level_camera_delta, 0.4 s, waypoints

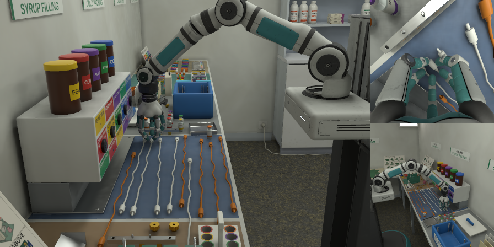R -149 542 1427, 0 100 3, -2 3 -100, 33, tips 0 -25 147, 23 -7 146, 14 19 146, -14 20 146, -23 -8 146. Base. Camera 1375, -1 33 94, 100 2 0

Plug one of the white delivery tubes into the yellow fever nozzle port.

R501521500500500500501t500500500i500500500m500500500r500500500l500501500
